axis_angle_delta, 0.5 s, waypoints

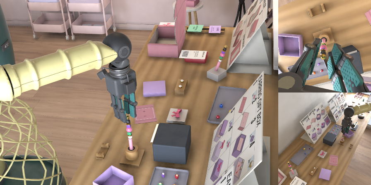R 750 -315 186, 1 0 -100, 64 77 0, 26. Camera 1055 -1343 945, -20 82 -54, 98 19 -8

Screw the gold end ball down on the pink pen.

position: -0.1 -0.4 0.0; rotation: 0.00 0.02 1.00 22.0
